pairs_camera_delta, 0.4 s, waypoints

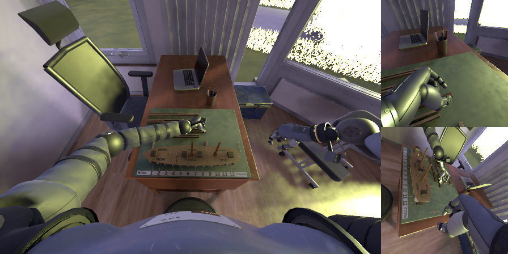R 362 77 539, 1 57 82, -76 -53 37, 10, tips 15 29 125, 15 64 126, 6 43 74, -10 40 66, -22 39 60. L 85 8 805, 55 50 67, -2 81 -58, 10, tips 15 -29 124, 15 -64 125, 6 -43 75, -10 -41 66, -21 -39 60. Base. Head 0 54. Camera 734, 0 -58 -82

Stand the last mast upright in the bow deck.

R: position x=+5 y=-4 z=-3 rotation rx=-0.2 ry=+0.2 rz=+0.4 thumb thumb_x=+0 thumb_y=-1 thumb_z=+0 index index_x=+0 index_y=+0 index_z=+0 middle middle_x=+0 middle_y=+0 middle_z=+0 ring ring_x=+0 ring_y=+0 ring_z=-1 little little_x=+0 little_y=+0 little_z=+0 | L: position x=-1 y=+3 z=+5 rotation rx=+0.2 ry=-0.1 rz=+0.0 grip=-1 thumb thumb_x=+0 thumb_y=+0 thumb_z=+0 index index_x=+0 index_y=-1 index_z=+0 middle middle_x=+0 middle_y=+0 middle_z=+0 ring ring_x=+0 ring_y=+0 ring_z=+0 little little_x=+1 little_y=+0 little_z=+0 | base forward=+0 left=+0 turn_left=+0.0
